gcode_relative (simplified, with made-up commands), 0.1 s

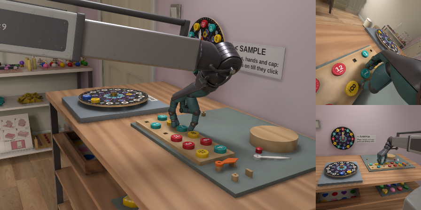R 707 -51 38, -1 0 -100, -26 97 0, 39, tips 15 21 122, 23 74 123, 6 75 123, -9 31 79, -18 32 71. Base. Camera 137 -738 350, 55 79 -27, 82 -57 2

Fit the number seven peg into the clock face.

G91 G1 X0.1 Y0.3 Z-0.6 A0.0 B0.0 C0.0 S38.8
